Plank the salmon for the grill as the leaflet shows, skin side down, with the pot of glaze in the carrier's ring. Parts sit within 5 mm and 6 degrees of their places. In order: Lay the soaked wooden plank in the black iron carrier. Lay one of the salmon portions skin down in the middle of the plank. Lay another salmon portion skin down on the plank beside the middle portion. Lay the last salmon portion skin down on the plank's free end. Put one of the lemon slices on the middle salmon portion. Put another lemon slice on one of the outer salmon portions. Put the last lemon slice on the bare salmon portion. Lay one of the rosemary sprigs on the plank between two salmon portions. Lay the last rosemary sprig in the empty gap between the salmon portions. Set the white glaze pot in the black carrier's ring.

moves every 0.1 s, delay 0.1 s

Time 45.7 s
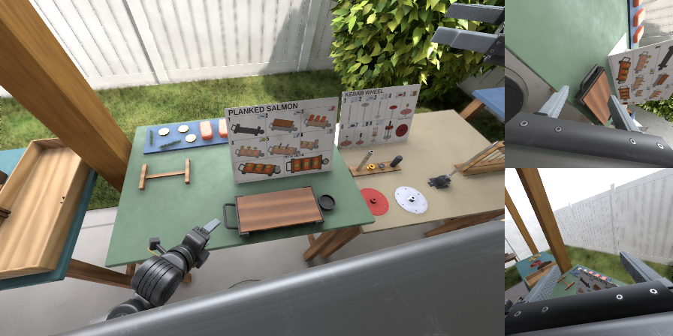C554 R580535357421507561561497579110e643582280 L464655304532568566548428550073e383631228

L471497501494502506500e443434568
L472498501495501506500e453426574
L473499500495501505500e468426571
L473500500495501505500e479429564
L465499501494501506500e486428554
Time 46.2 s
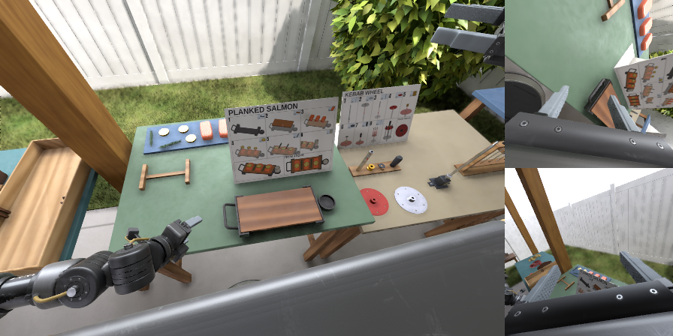C554 R580535357421507561561497579110e643582280 L450652305527576560557438554073e359602258

L452498503492502509500e487426543
L438496505490501511500e486427526
L432496506490499512500e484436509
L431496506491498512500
L433496506492497512500
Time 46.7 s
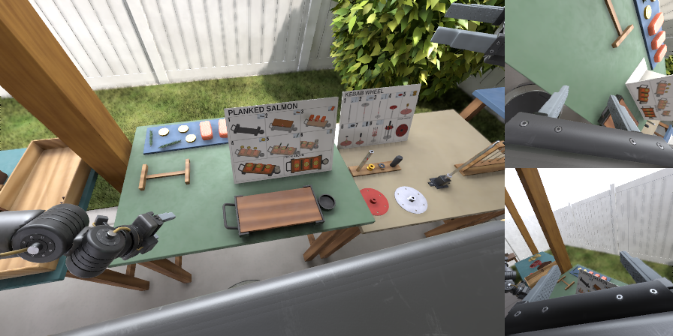C554 R580535357421507561561497579110e642582280 L426650307516585551566452559073e351571272

L433496506492496511500
L433496505493495511500
L432496504493495511500e489478476
L433496503494494511500e492481479
L433496501494493511500
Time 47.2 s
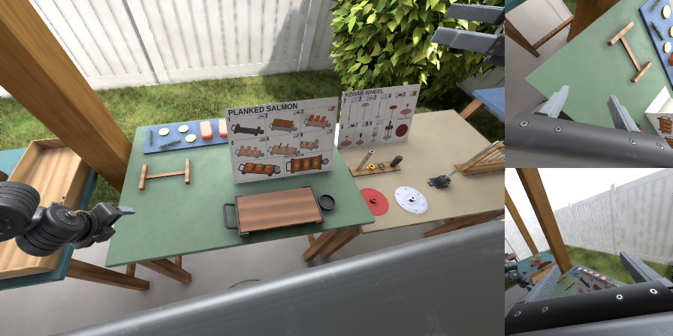C554 R580535357421507561561497579110e643582280 L395648310498591541569472567073e343556261

L434497499493492511500
L436498497492492511500
L442498497492492510500
L451498497493493509500
L463499497495495507500e499494501
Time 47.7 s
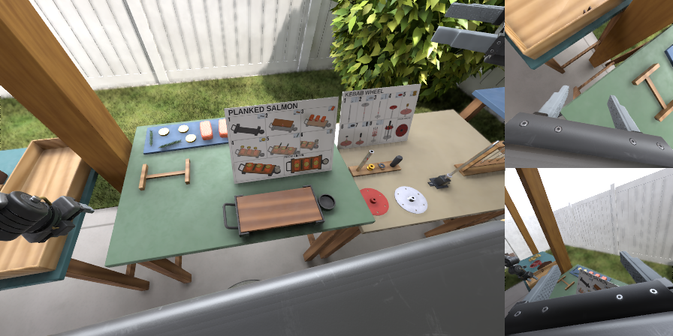C554 R580535357421507561561497579110e643582281 L362646309476593527562493578073e340551253

L476500497496497504500
L488499498
L496499499499499501500
hold
hold
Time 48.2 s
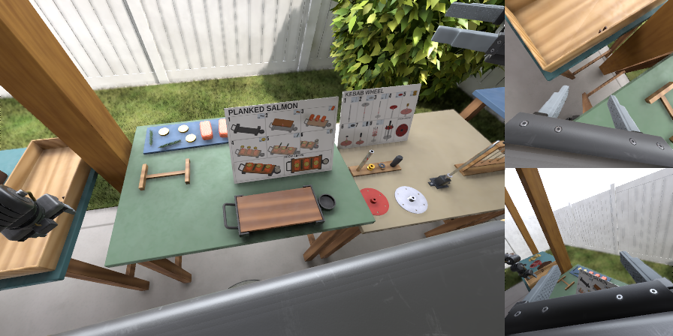C554 R580535357421507561561497579110e643581281 L353645308470593522560500580073e340549253

hold
B501500494
B503500484
B506500471
R502501501 L502500502 B508500459
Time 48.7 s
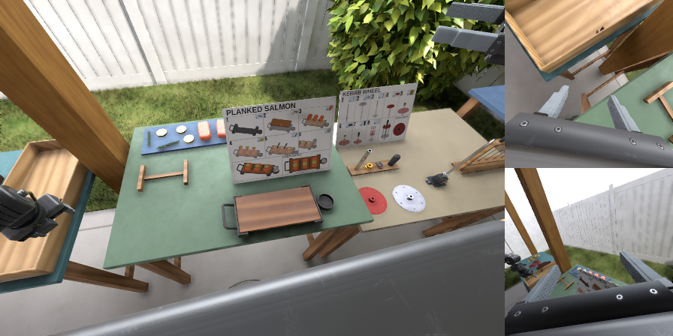C554 R580535357421507561561497579110e643582281 L353646309470593522559500580073e340549253

R503501501 L502500503 B510500448
B512499440
B513499433
B514499427
R501500499 L501500500 B515499425
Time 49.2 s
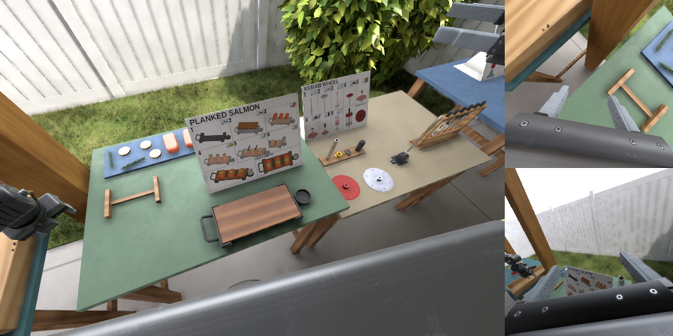C554 R580535357421507561561497579110e643582280 L353646309470593522559500580073e340549253

B515499423
L501500501 B515499423
B514499427
B514499432
B512499439
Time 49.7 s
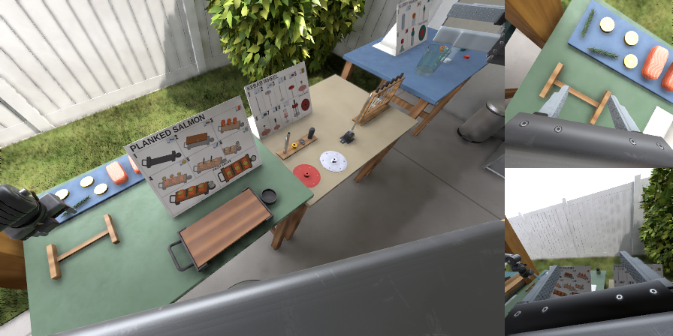C554 R580535357421507561561497579110e643582280 L353646309470593522559500580073e340549254

L499500499 B510499448
B507499459
R498499499 L499499498 B505500470
L499499497 B503500483
R497499500 L498500497
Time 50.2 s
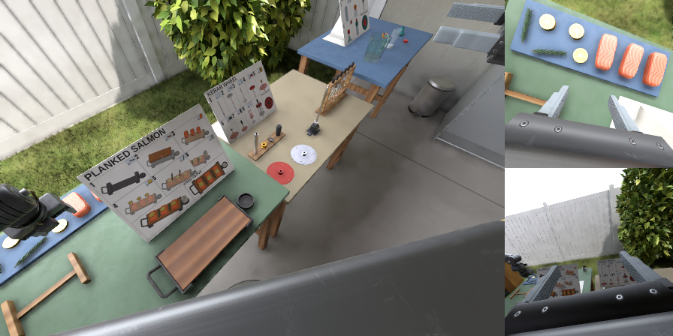C554 R580535357421507561561497579110e642582280 L353646309470593522559500580073e340549254

hold
hold
hold
hold
L493503505
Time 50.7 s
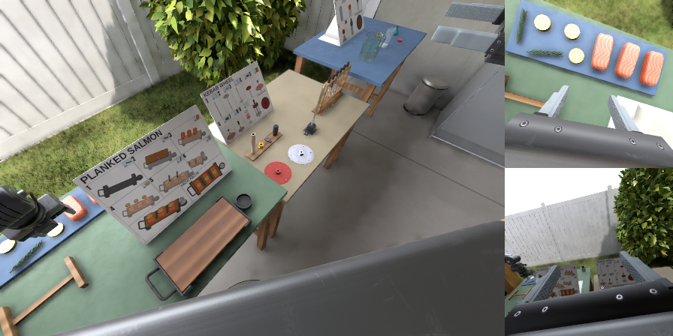C554 R580535357421507561561497579110e643581281 L353646308470593522559500580073e340549253

L485508511500500500497
L476514520
L471518528
L467519536
L467518540
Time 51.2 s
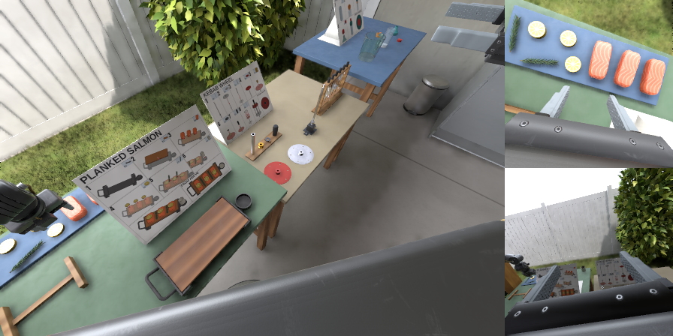C554 R580535357421507561561497579110e643581281 L344651317470593522559501581070e341553258

L471518539501501500500
L477519533e512512526
L484521521e511512522
L491519511
L496512504
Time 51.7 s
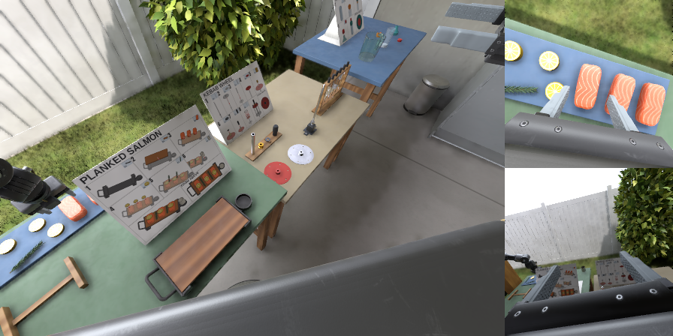C554 R580535357421507561561497579110e643582280 L332660331470593522560500580070e346557267

hold
L500500500
hold
hold
L499508501500500500497
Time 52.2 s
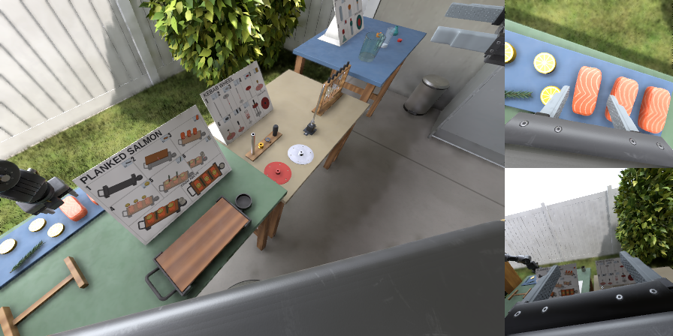C554 R580535357421507561561497579110e643582281 L331663333470593523560500580070e347559269

L497517501
L496524502
L496524502500499500497
L497522502
L497518502500500500497
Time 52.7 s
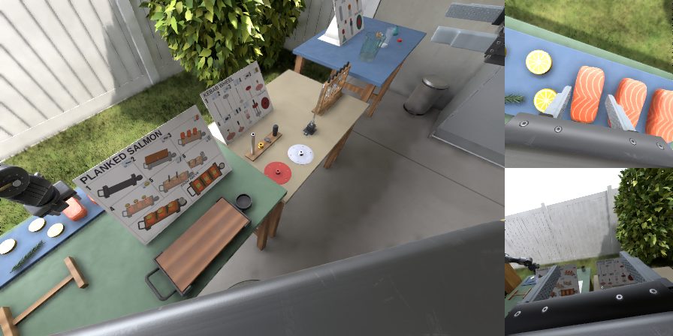C554 R580535357421507561561497579110e643582280 L330671333470593522560500580064e349565272

L498511501
L499504500500500501497
hold
L500499499500500500497
L500500500
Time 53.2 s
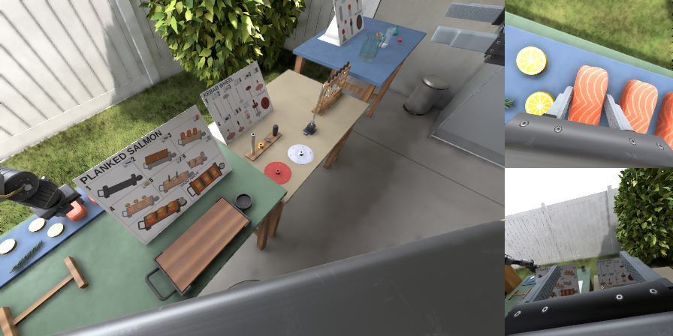C554 R580535357421507561561497579110e643582281 L329676334469593522559500580058e351568273

L500500500500500500497
hold
L500500500500500500497
hold
L500500500500500500497
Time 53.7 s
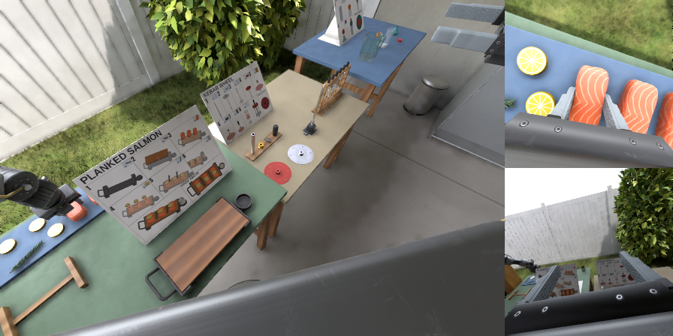C554 R580535357421507561561497579110e643582281 L329676334470593522559500580050e351568273

hold
L500500500500500500497
hold
L500498500500500500497
L500492500
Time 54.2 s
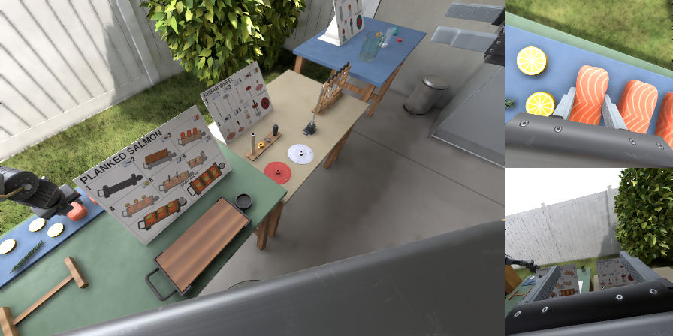C554 R580535357421507561561497579110e643582281 L329676334470593522559500580044e351568273

L500485500
L500480500
L501482500
L501487500
hold
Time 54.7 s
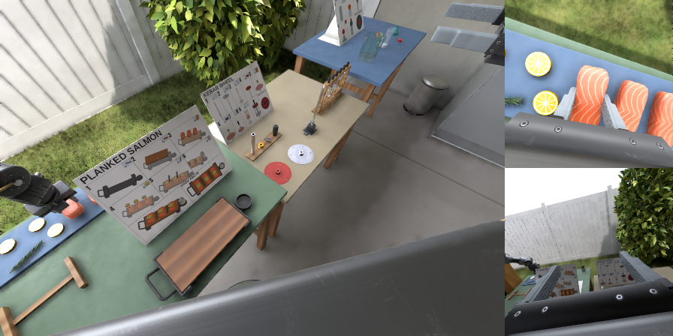C554 R580535357421507561561497579110e643582281 L329669334470593522560500580044e349563271

hold
hold
hold
L501489498
L503478495
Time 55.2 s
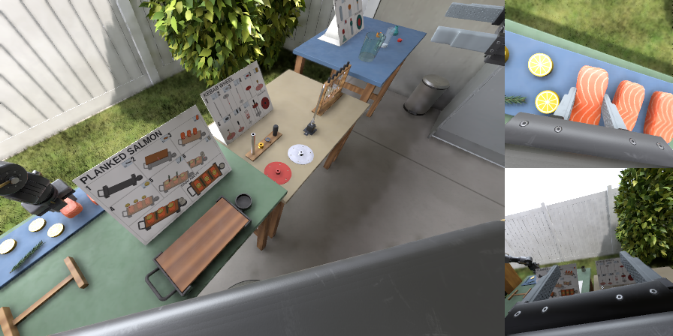C554 R580535357421507561561497579110e643582280 L330668334470593522559501580044e348563271

L506464488501501500500
L511458480e485471474
L515454473500502500500
L519454467
L522456462
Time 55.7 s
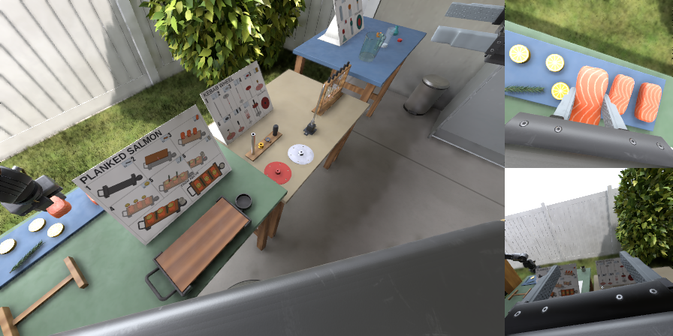C554 R580535357421507561561497579110e643581281 L333652327470592523561500579044e343552261

L525460459
L527469455499498500500
L530479453499496500500
L533495454499493500500
L536508458499492499500e500500501
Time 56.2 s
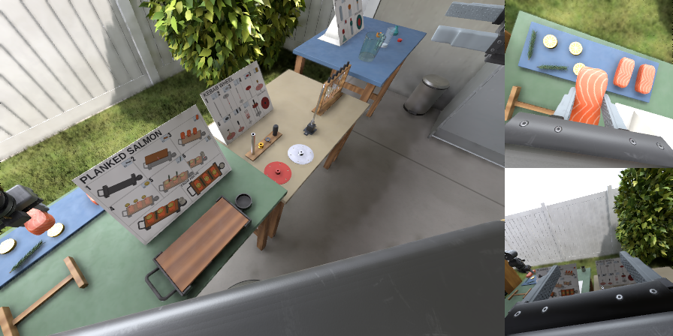C554 R580535357421507561561497579110e643581281 L345635307469592523560500580044e338546244

L540522464499491499500
L545529472499491500500
L550531481499492500500
L555529488500495500500e528517577
L558524494e544512590
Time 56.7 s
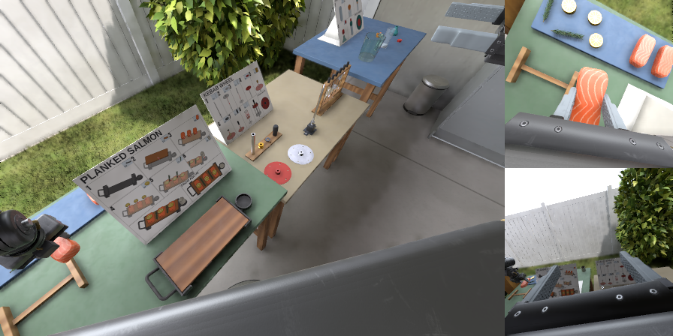C554 R580535357421507561561497579110e643582281 L365644291467593518548500588044e341549257

L561519498e563507601
L561513503e581503600
L562508506499502500500e592502588
L562505508499504500500e599501572
L562503508499505500500e601499556
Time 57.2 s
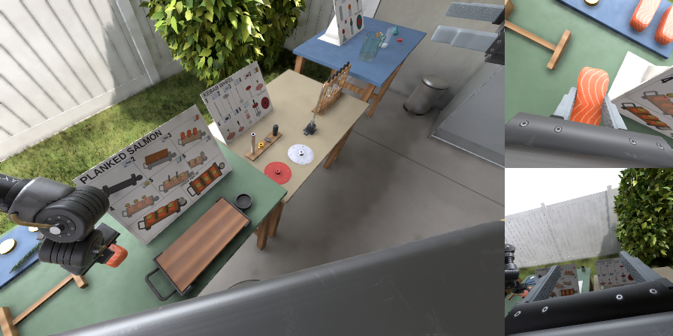C554 R580535357421507561561497579110e643581280 L393653290467593518547500588044e373554301

L562502509500505500500e597499542
L563501510500506500500e594494530
L562501512500506500500e584492518
L562501513500507500500e571494510
L561501513500507500500e558497504
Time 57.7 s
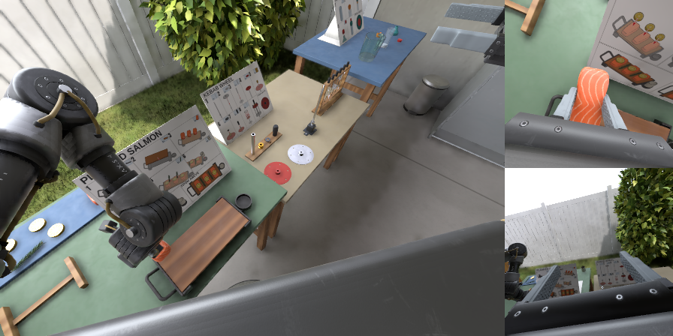C554 R580535357421507561561497579110e643582281 L423655295468593521555500583044e419552320

L561502514500507499500e550498500
L555504513500507499500e543500497
L547507512500507499500
L533510511500505500500e518512497
L520513508500503500500e506518498
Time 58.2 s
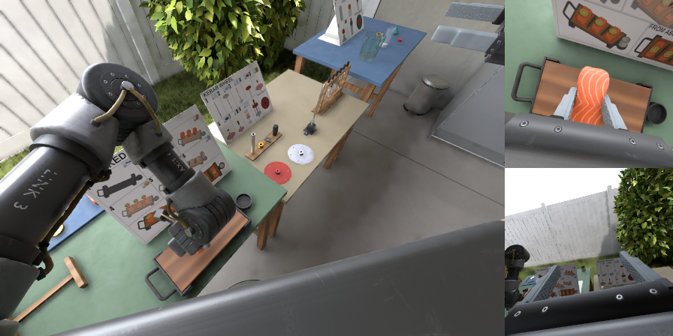C554 R580535357421507561561497579110e643581281 L451656301471593524565500576044e443552320

L509509504e501512499
L502504501
hold
hold
hold
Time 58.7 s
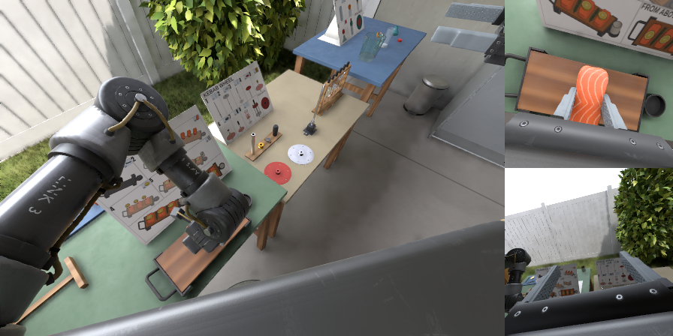C554 R580535357421507561561497579110e643582280 L456660303472593525567500575044e445557319

L499506501
L498514501
L497519501
L497518501
L497516502
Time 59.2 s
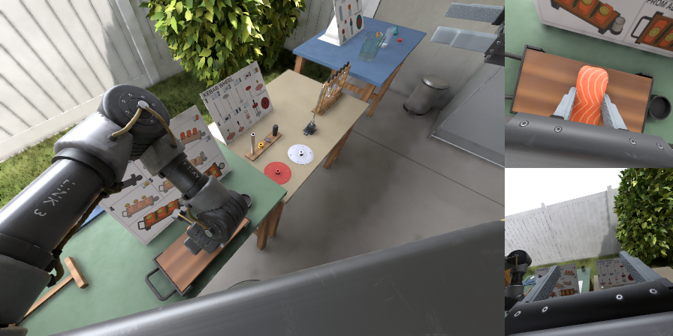C554 R580535357421507561561497579110e643582280 L456665304472593525567500575044e444561319

L498514501500500500523
L499509501
hold
L500500500
hold
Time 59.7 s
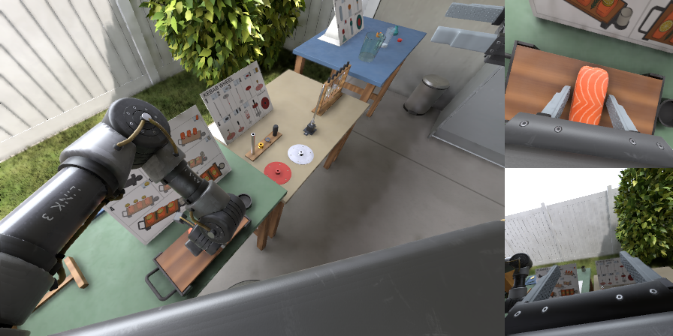C554 R580535357421507561561497579110e643582281 L455670304472593525566500575067e442566318

hold
hold
L501490499
L502479497
L503471496
L500469495
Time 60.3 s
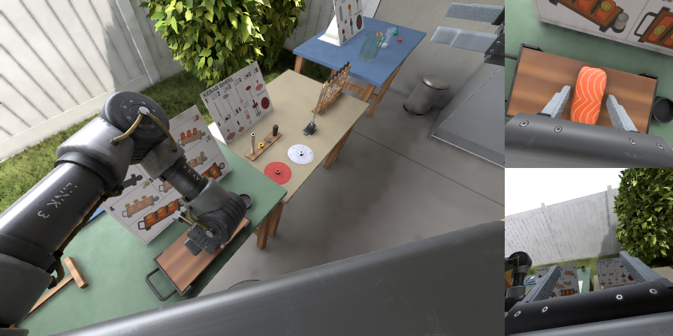C554 R580535357421507561561497579110e643582280 L456665304472593525567500575067e443563319

L489474494500501499500e493475504
L475481493499503499500
L459487491498505499500
L448490491498506499503
L442493490498506498500
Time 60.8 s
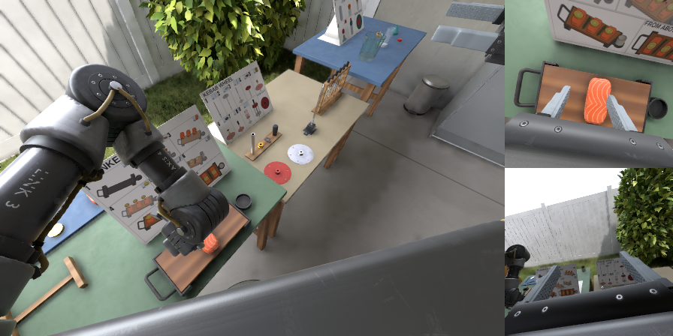C554 R580535357421507561561497579110e642581281 L445655301474593525570500571067e436552320

L440496490498506498500
L439498490498506498500
L438499491498506498500e399495470
L438499492498506498500e390494451
L437500493499506498500
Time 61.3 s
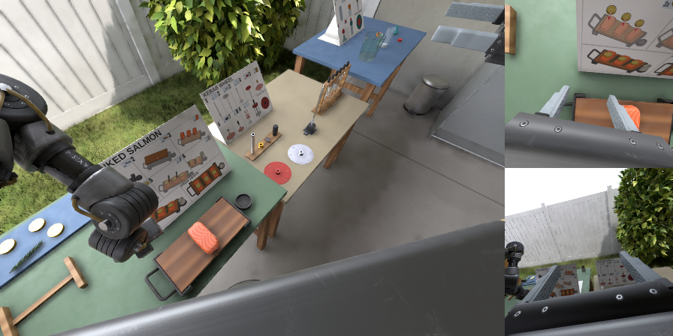C554 R580535357421507561561497579110e642582280 L416653296480595524577500564070e398551315

L438501494499505498500
L438501495499504498500
L439501498499504498500e423506392
L439502500499503498500e443512394
L438502504e462515407
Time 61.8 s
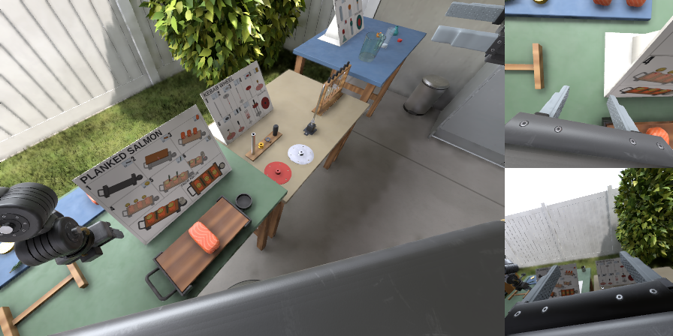C554 R580535357421507561561497579110e643581281 L387653295485596523581499558070e349550274

L438502509500500499500e479509430
L441503518500499499500e490502459
L445504528500497499500
L453504540500495500500
L462503548501494501500
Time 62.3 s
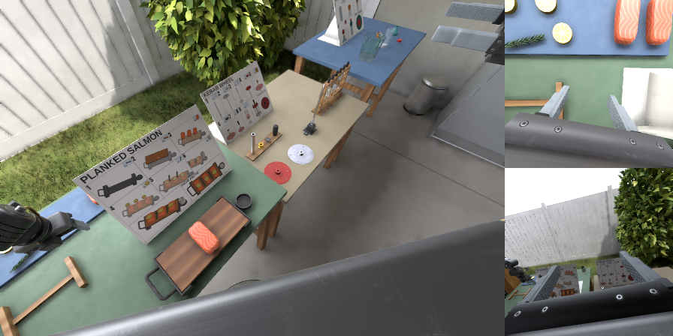C554 R580535357421507561561497579110e643582281 L358655304487597522580497560070e338554245

L473502555501493502500
L482501558501493502500
L488502562501493502500e522502557
L492504561500494502500
L496507557500495502500
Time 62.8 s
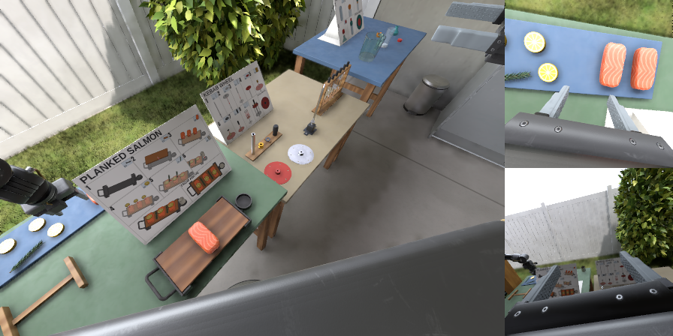C554 R580535357421507561561497579110e643581281 L347657330482596521573498568070e344555264

L498511549500495502500
L499515534
L499515521501498502500
L500511508
L500505503
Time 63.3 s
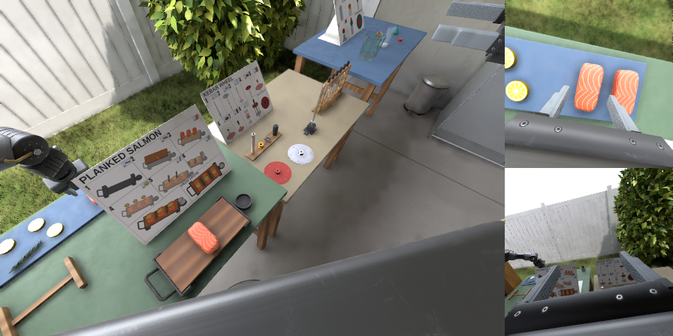C554 R580535357421507561561497579110e643581280 L346662348479596520569500572070e356560283

L500501500500500500500
hold
hold
hold
L499508501500500500497
L497517502
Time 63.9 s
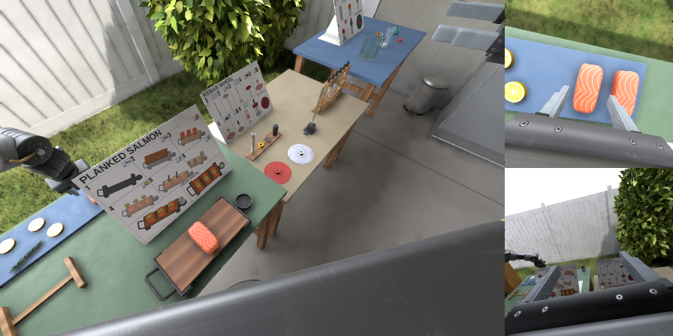C554 R580535357421507561561497579110e643581281 L346663349479596520569500573070e357562284

L497524503
L496524503500500500497
L497522503
L498518502501500500497
L500511501
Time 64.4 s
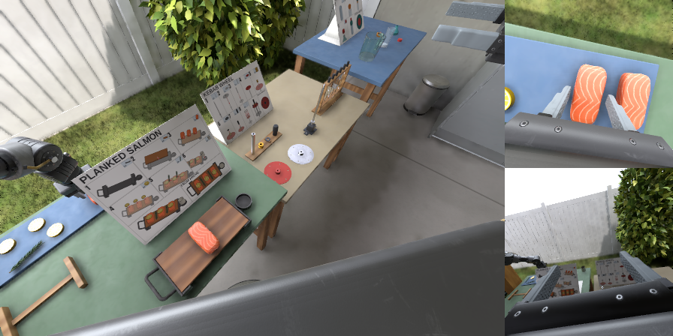C554 R580535357421507561561497579110e643581281 L344673350479596520569500572065e361569287

L500504500500500500497
L499500500500500501500
L499500500500500501497
L500500500
L500500500500500500497
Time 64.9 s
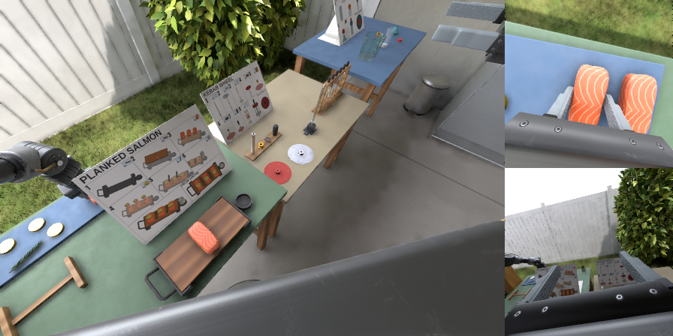C554 R580535357421507561561497579110e643581281 L344675350478596520569500572056e362571288

hold
L500500500500500499497
hold
L500500500500500500497
hold
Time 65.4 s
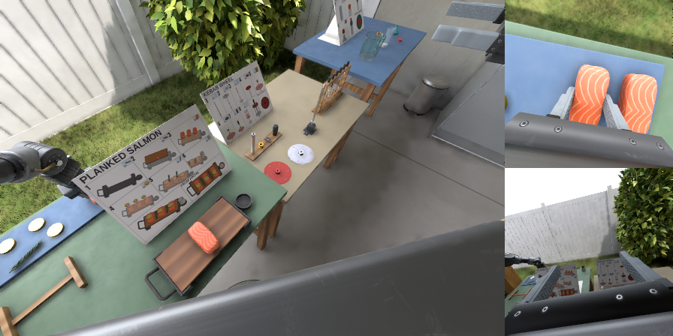C554 R580535357421507561561497579110e643581281 L344675350479596520569500573049e362571287

L500500500500500500497
hold
L500500500500500500497
hold
L500498500
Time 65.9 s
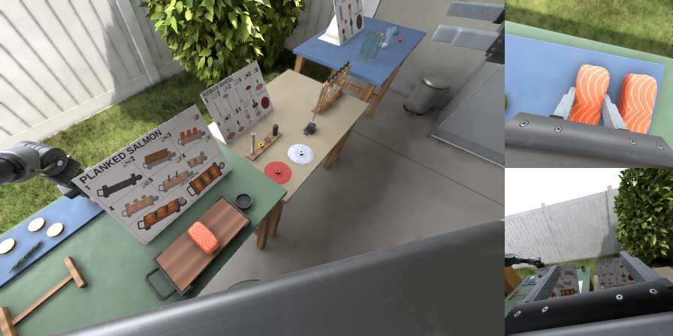C554 R580535357421507561561497579110e643581281 L344675350479596520569500573045e362571288

L500492500
L500485500
L500480500
L500481500
L500488500
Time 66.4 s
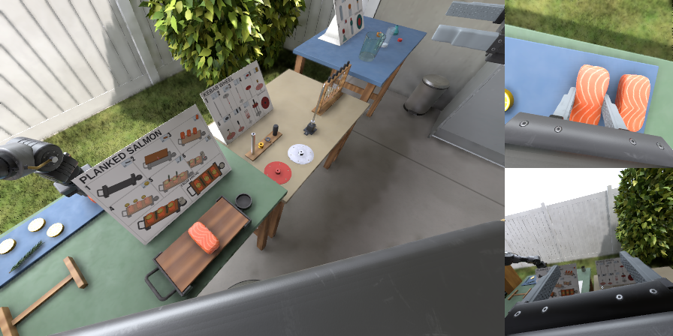C554 R580535357421507561561497579110e643581281 L344671350479596520569500572045e360568286

L500494500
hold
hold
hold
L499490496
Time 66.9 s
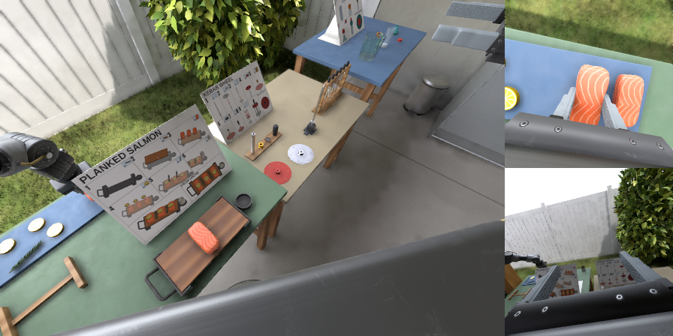C554 R580535357421507561561497579110e643581281 L344668350479596520569500573045e359566286

L499480492
L497469483500499500500
L496465473500498500500e477472473
L496462462500497500500e473470463
L497464454500496500500e473474457
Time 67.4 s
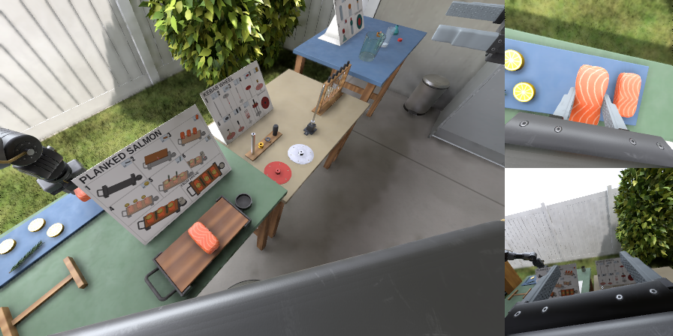C554 R580535357421507561561497579110e643581280 L343658345478596520568500573045e353558279

L500467448500495499500e475479453
L504471446500495499500
L510475445500494500500
L517480445499493500500
L526487448499492500500
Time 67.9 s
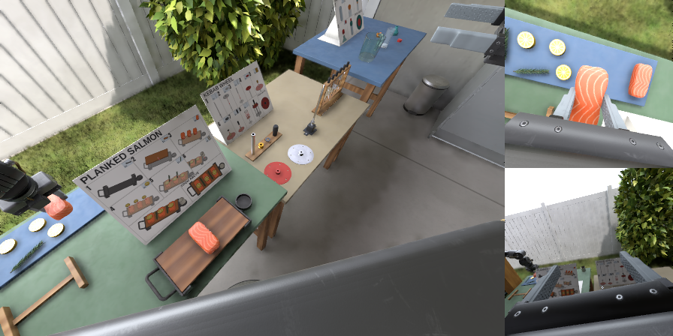C554 R580535357421507561561497579110e643582281 L344644321477595519562500578045e341549257

L534494451499492499500
L542501458499493500500e499500498
L547506464499493500500e504501515
L553510472499493500500e510504535
L556512479499494499500e517502550
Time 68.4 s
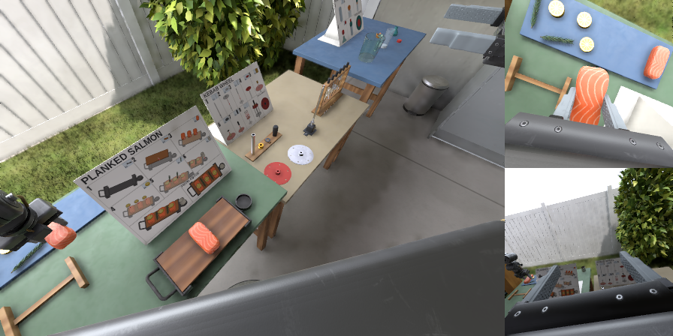C554 R580535357421507561561497579110e643582281 L363642298474595516551500586045e340549254

L559512486499496499500e527497570
L560513491499497500500e543496584
L559513496e555500589
L560511500e570499587
L560510504e575504577
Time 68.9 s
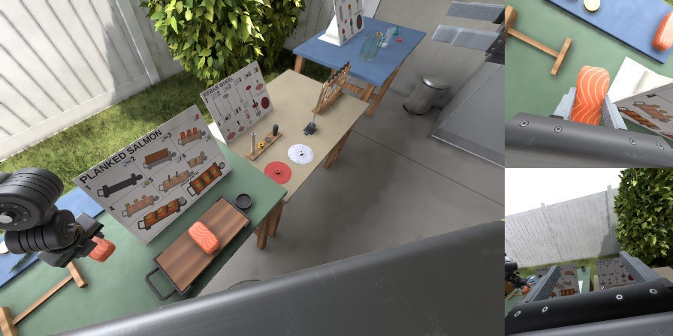C554 R580535357421507561561497579110e643581281 L388647292474595514546500589045e355548283

L560508508e582502566
L560507511500502499500e582499553
L558505514500503500500e579498542
L557504517500504500500e570499529
L558504519500505500500
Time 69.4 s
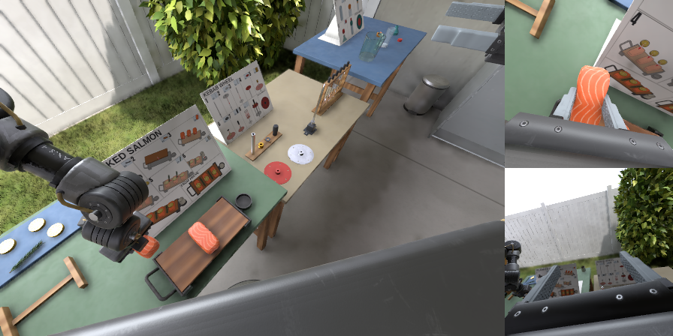C554 R580535357421507561561497579110e643581281 L416651296474595514548500588045e393548313

L558503521500506499500
L556503522500506500500
L555502524500506500500e550496506
Re500501500 L555503525500506500500e548495505
L555504527500507499500e544497503
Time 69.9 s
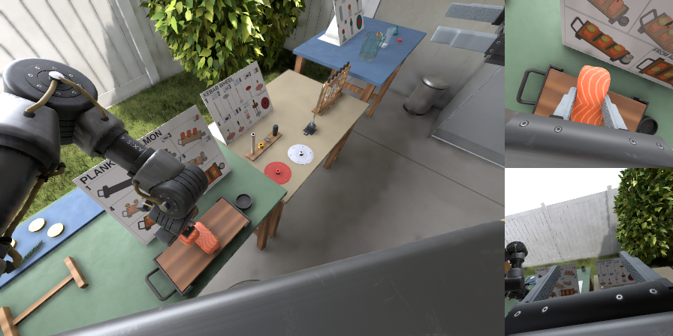C554 R580535357421507561561497579110e643582281 L446653307475595517557500582045e426549320

L553505527500508499500
L547508526500507499500
L540510523500506500500
L527513517501504500500
L516514511501503500500
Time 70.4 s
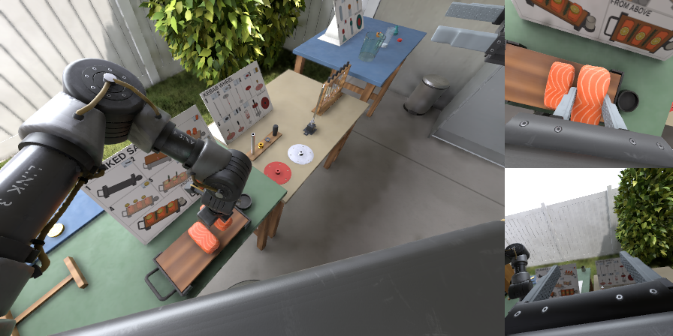C554 R580535357421507561561497579110e642582281 L469657319477596518565501576045e442552320

L506510505
hold
hold
L499499500
hold
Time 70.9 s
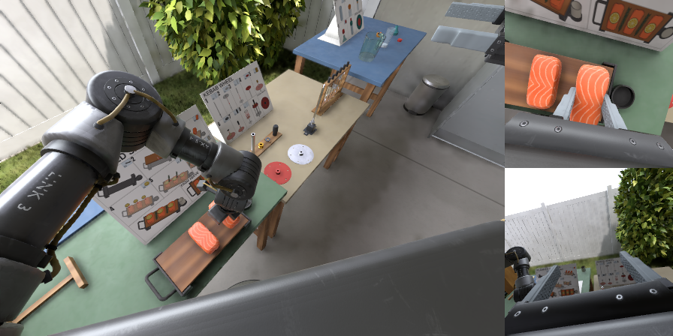C554 R580535357421507561561497579110e643582281 L472660321478596519567500575045e444555319

hold
hold
L500506500500500499500
L499513501e496516499
L498518502e491523499
L498518502e493523498
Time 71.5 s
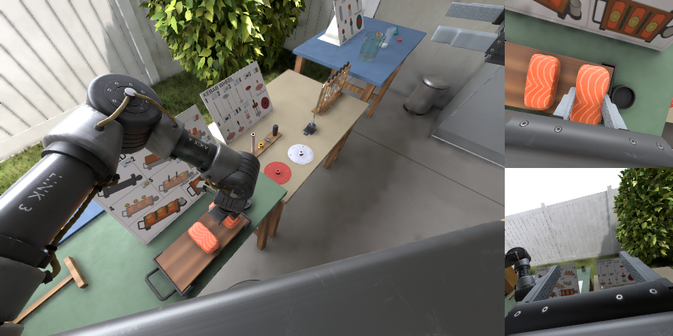C554 R580535357421507561561497579110e642582281 L472662322478596520567500575045e442557320

L498517502e497517498
L498515501500501500523
L499509500
hold
hold
